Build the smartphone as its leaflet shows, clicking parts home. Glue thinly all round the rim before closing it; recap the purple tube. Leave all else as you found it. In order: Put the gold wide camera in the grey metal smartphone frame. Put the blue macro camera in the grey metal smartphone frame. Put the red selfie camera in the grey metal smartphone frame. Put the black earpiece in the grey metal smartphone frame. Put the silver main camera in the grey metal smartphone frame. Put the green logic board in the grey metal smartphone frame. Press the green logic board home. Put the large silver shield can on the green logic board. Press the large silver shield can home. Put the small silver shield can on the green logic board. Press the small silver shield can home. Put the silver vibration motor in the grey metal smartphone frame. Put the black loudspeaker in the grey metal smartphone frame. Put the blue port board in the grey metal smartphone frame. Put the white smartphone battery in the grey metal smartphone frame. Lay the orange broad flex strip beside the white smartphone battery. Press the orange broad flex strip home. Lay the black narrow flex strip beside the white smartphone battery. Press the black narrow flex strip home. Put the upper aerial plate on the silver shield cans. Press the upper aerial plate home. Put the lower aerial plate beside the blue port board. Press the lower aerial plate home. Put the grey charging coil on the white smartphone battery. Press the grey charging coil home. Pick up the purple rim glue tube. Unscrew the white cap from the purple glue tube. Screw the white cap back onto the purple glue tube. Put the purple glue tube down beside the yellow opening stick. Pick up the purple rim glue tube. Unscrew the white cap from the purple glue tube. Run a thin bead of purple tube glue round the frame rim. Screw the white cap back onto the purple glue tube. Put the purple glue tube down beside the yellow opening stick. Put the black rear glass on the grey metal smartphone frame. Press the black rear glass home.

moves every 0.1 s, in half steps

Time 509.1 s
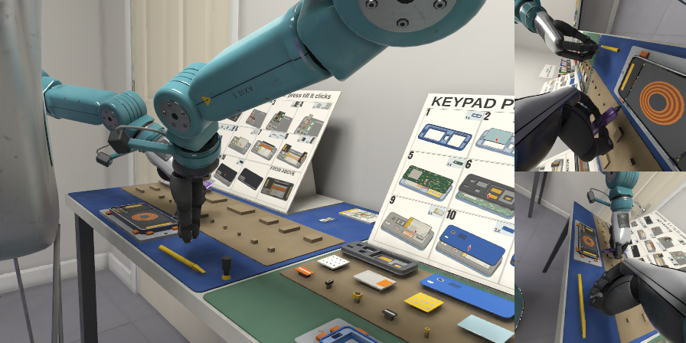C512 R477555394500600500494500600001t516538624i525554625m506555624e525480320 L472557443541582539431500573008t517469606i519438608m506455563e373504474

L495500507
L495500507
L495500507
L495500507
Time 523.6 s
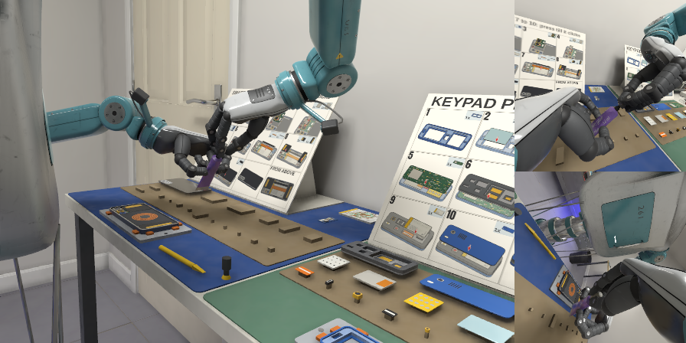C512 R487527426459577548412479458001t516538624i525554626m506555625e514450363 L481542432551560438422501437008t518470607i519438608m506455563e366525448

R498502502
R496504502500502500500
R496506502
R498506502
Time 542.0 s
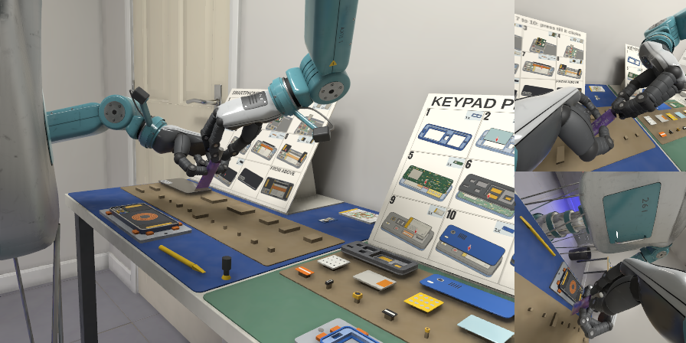C512 R485530427460577550410479462003t515537625i524555626m507556626e514452363 L481541432551560438422500437007t519469606i518439608m506455563e366525447

Rt501511496i499495498
Rt501511497i499493498m500494498
R500500500m500494498
hold
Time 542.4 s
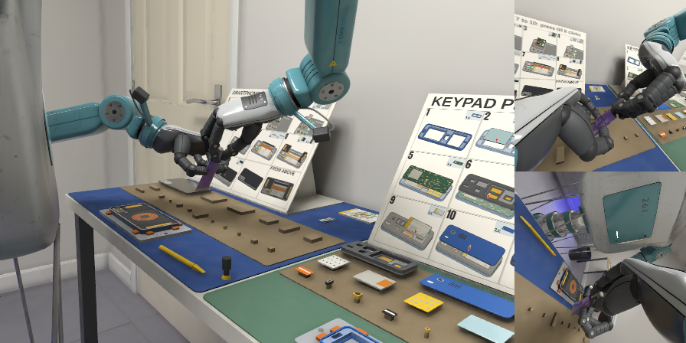C512 R485530427460577550410479462001t515538624i524555626m506555625e514452363 L481541432551560438423500437007t518469607i518439608m506455563e366525447

R500500500498504502500t501511496
R500500500493512507500
R500500500489520513500
R500500500490522515500e516516476
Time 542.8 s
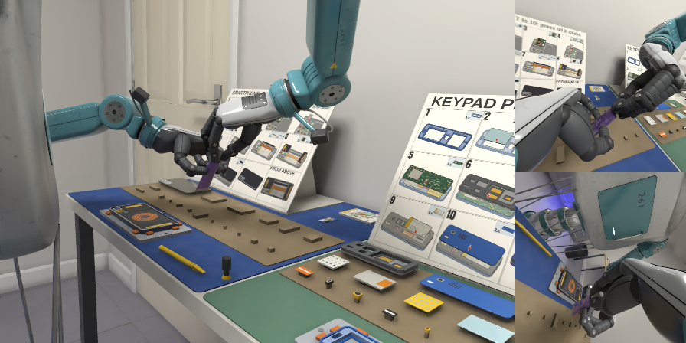C512 R485530427461577550409473470001t516538624i524555626m506555626e515453362 L481541432551560438423500437007t519469607i518439608m506455563e366525447

R500502498489522513500
R500502498489522513500
R500500500489522513500
R500500500490520515500
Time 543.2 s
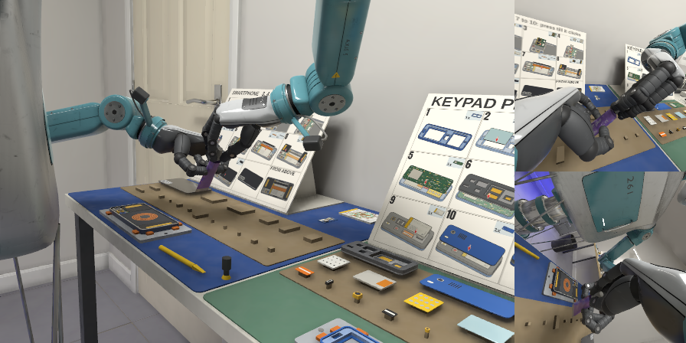C512 R485530427461578550408462487001t516538624i524555626m506555625e518455358 L481542432551560438422500437007t519469607i518439608m506455563e366525447

R500500500490520515500
R500500498489522513500
R500500500489522513500
R500500500489522513500
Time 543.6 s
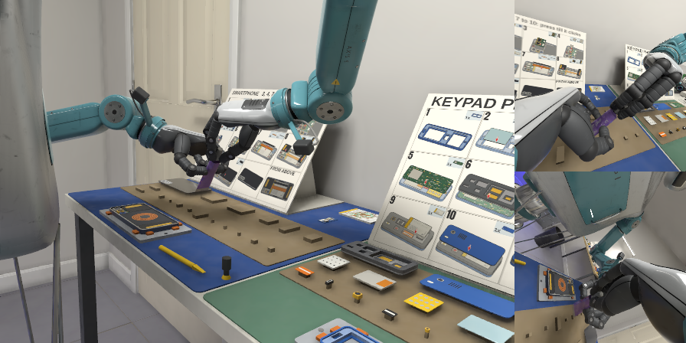C512 R485530427461578549412453504001t516538624i524555626m506555625e520456354 L481541432551560438422500437007t519469607i518439608m506455563e366525447

R502500500489522513500
R500500500491520513500
R500500500492520515500t500511496
R500500498490522515500
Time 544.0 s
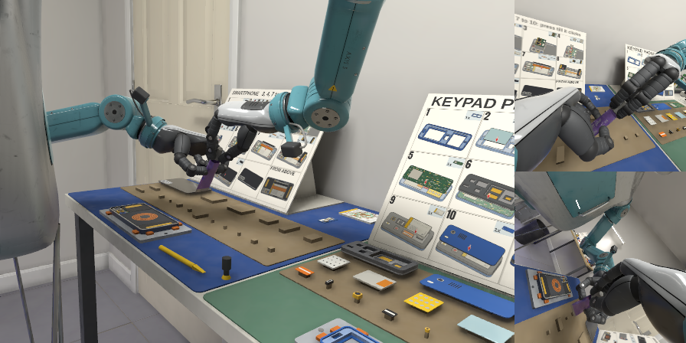C512 R485530427461577550419445521001t516538624i524555626m506555625e521458350 L481541432551560438423500437007t519469607i518439608m506455563e366525447

R500500498489522513500
R500500500489522513500
R500500500489520513500
R500500500489520513500e509514473
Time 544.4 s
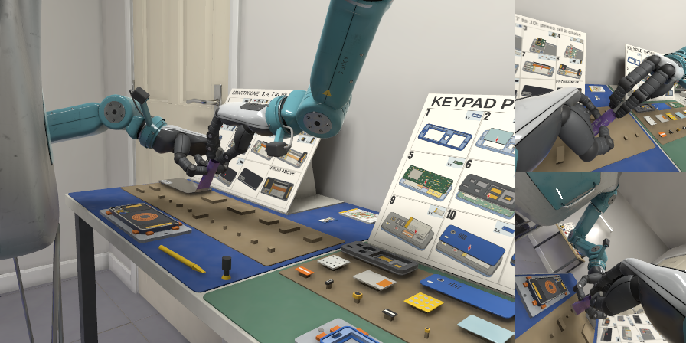C512 R484530427461577550429440538001t515539624i524554626m506555625e523459346 L481542432551560438423500437007t519469607i518439608m506455563e366525447

R500500500489522513500
R500500498490522515500 Lt499488494i503514493
R500500500490522515500
R502500500489522513500
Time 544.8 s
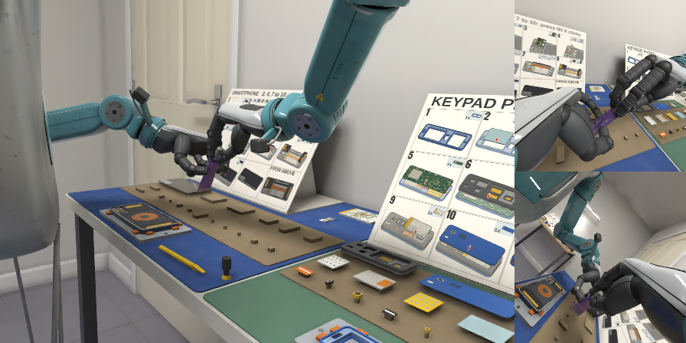C512 R484530427460577550443437553001t515539624i524555626m506555625e525461340 L481542432551560438423500437007t518469606i521439608m506455563e366525447

R502502500489520513500t500511496
R500500500491520513500t500513496i498493497m500493497
R500500500491522513500t500514495i497492497m499492496
R500500500489522513500t500515494e504530465
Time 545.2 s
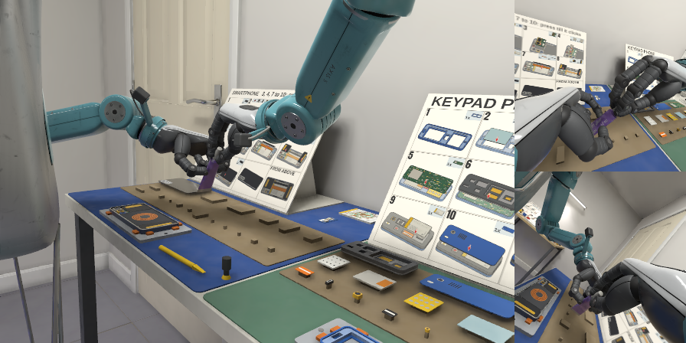C512 R484530427461577550458437565001t515539624i524555626m506554625e526464335 L481542432551560438423500437007t517468606i522439608m506455563e366525447

R500500500491516511500t500514495i498492497m499493497
Rt500512496i499493497m500495497
Rt500513496i498491497m500494497
Rt500515494i498491496m500493496
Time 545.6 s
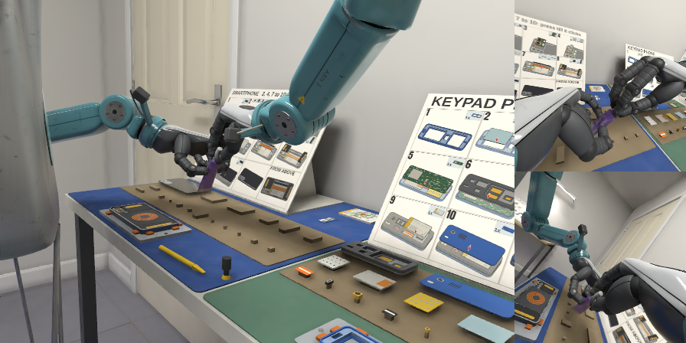C512 R484530427461577549466438570000t515539624i524554625m506554625e526467332 L481541432551560438423500437007t517468606i522439609m506455563e366526447

hold
Rt501516494 Lt502489495
hold
R500500500500502502500t501513496i497493498m500494498
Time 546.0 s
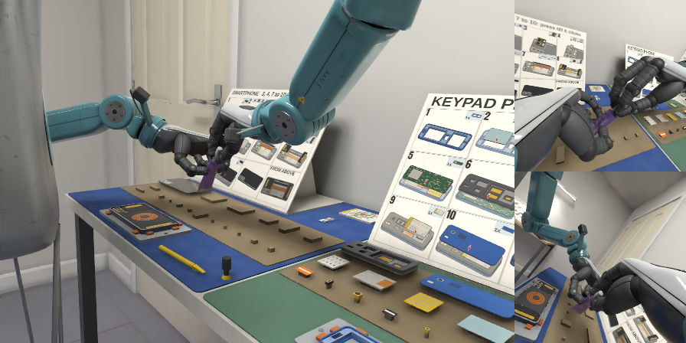C512 R484530427461577550466438570000t515539624i525554625m506554625e526467332 L481541432551560438423500437007t518468606i522439609m506455563e366526447

R500500500497510506500t500510496i497494498m500495498 L500500500
R500500500491516511500
R500500500489520513500i498492497
R500500500489522513500
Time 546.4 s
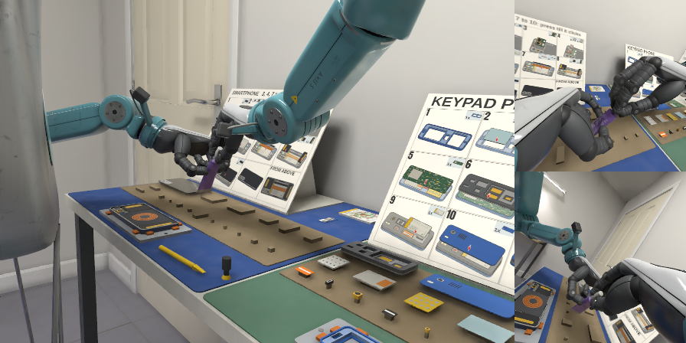C512 R484530427460577550477439576001t515539624i524555626m506554625e527471328 L481542432551560438423500437007t518468606i522439609m506455563e366525447

R500500500489522513500
R498500498489522513500
R498500498490522515500
R498500498490520515500
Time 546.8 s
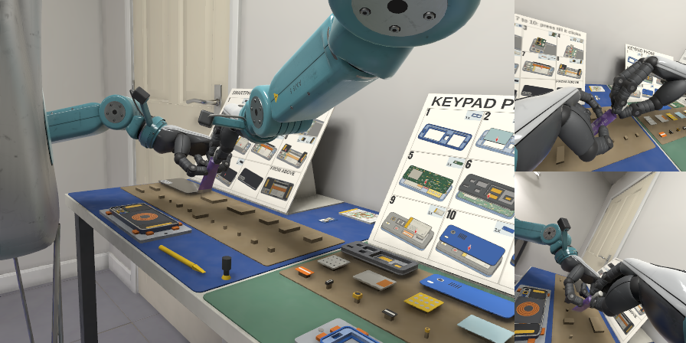C512 R484530427461577550496445583000t515539624i524554625m506554625e524482319 L481542432551560438423500437007t518468606i522439608m506455563e366526447

R500500500491520513500e466582461
R500500500491522513500 Lt503488494
R500500500489522513500t501512496
R500498500489522513500
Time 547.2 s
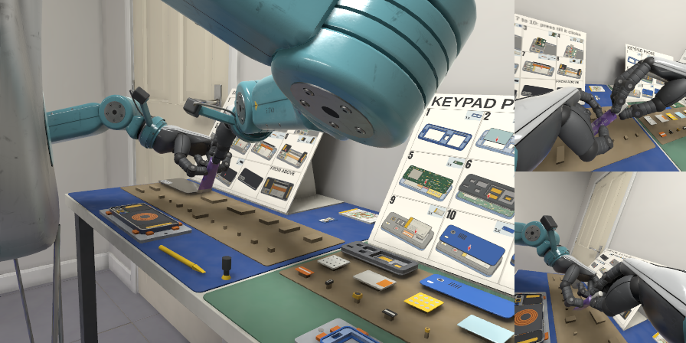C512 R484530427460578549513452587000t515539624i524554625m506554625e517498312 L481542432551560438422500437007t518468606i522439608m506455563e366526447

R500498500491522513500
R500500500492522515500t501513496
R500500500490522515500t501511496
R498500500489522513500
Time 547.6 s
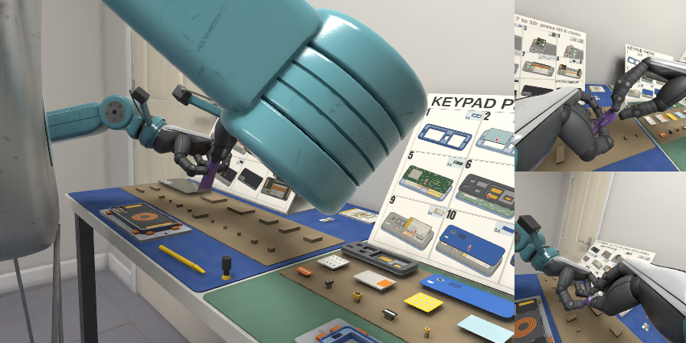C512 R484530427460577550532461586000t515539624i524554626m506554625e510507311 L481541432551560438422500437007t519468606i522439608m506455563e366526447

R498500500489520513500m500496498
R500500500489520513500
R500500500489522513500
R500500500489522513500
